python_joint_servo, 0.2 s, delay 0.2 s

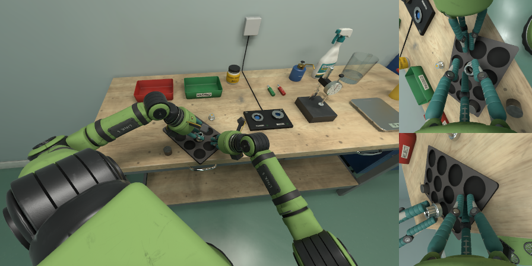R joints 43 -12 -59 67 -135 55 9, 471 265 920, 18 70 -69, 77 -54 -35, 8. L joints -14 58 11 129 -118 67 -29, 435 305 979, 54 -27 -80, -75 -59 -30, 28. Torso joints 802. Camera 109 48 1467, 50 41 -76, 63 -78 0
right.servo_j([0.749, -0.209, -1.026, 1.169, -2.359, 0.968, 0.165])
right.gripper.move(0.008)
left.servo_j([-0.251, 1.021, 0.190, 2.244, -2.067, 1.172, -0.503])
left.gripper.move(0.028)
torso.move(0.802)

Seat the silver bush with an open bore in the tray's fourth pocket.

right.servo_j([0.744, -0.213, -1.029, 1.154, -2.368, 0.966, 0.177])
right.gripper.move(0.004)
left.servo_j([-0.402, 0.993, 0.223, 2.305, -2.027, 1.112, -0.670])
left.gripper.move(0.000)
